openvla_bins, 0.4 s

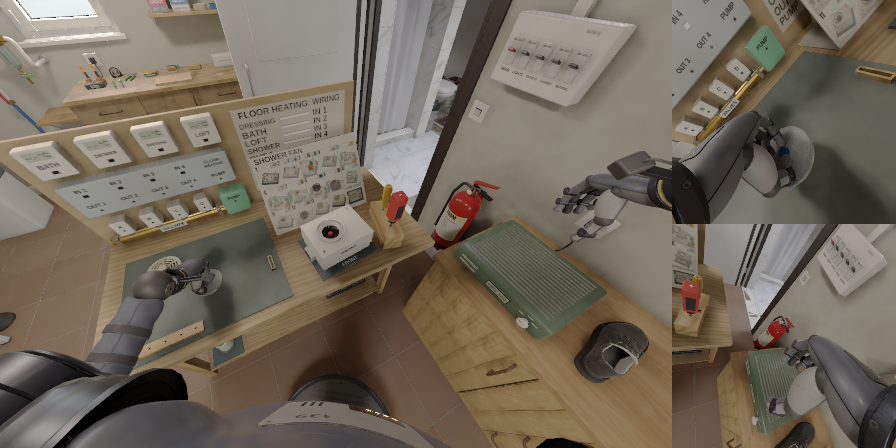R 455 -6 435, -1 64 77, 27 -74 62, 61, tips 16 9 124, 21 85 125, 4 85 125, -13 85 122, -27 87 109. L -410 185 712, -1 64 76, 20 75 -63, 4, tips 18 -32 106, 18 -60 108, 7 -43 68, -10 -41 60, -21 -41 54. Base. Head 8 50. Camera 717, 0 -64 -77

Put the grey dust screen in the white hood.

128 128 128 128 128 128 161 128 128 128 128 128 128 128 128 128 128 128 128 128 128 128 195 95 134 128 140 141 5 128 128 128 128 128 128 128 128 128 128 128 128 128 128 128 128 128 128 128 128
